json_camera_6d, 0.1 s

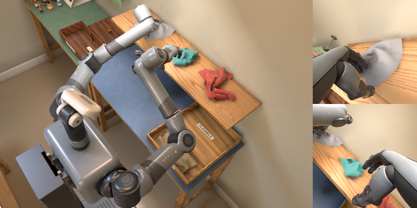R 54 -201 1254, 11 36 93, 55 -80 25, 70, tips 17 4 124, 27 89 125, 6 90 125, -16 90 121. L -42 -410 1507, -1 55 83, -9 83 -55, 44, tips 17 -17 124, 26 -77 125, 6 -77 124, -15 -78 121. Base. Camera 2259, 5 -57 -82
{"right": {"position": [0.054, -0.201, 1.254], "rotation": [-0.827, -0.485, 0.284, 0.552, -0.797, 0.245], "gripper": 0.070, "thumb": [0.017, 0.004, 0.124], "index": [0.027, 0.089, 0.125], "middle": [0.006, 0.090, 0.125], "ring": [-0.016, 0.090, 0.121]}, "left": {"position": [-0.042, -0.410, 1.507], "rotation": [0.996, 0.080, -0.045, -0.092, 0.830, -0.550], "gripper": 0.044, "thumb": [0.017, -0.017, 0.124], "index": [0.026, -0.077, 0.125], "middle": [0.006, -0.077, 0.124], "ring": [-0.015, -0.078, 0.121]}, "base": [0.000, 0.000, 0.000]}

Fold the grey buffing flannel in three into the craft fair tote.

{"right": {"position": [0.054, -0.201, 1.254], "rotation": [-0.827, -0.485, 0.284, 0.552, -0.797, 0.245], "gripper": 0.069, "thumb": [0.017, 0.004, 0.124], "index": [0.027, 0.090, 0.125], "middle": [0.006, 0.090, 0.125], "ring": [-0.016, 0.090, 0.121]}, "left": {"position": [-0.042, -0.409, 1.509], "rotation": [0.996, 0.079, -0.046, -0.091, 0.830, -0.550], "gripper": 0.044, "thumb": [0.016, -0.017, 0.123], "index": [0.026, -0.077, 0.125], "middle": [0.006, -0.077, 0.124], "ring": [-0.016, -0.078, 0.121]}, "base": [0.000, 0.000, 0.000]}
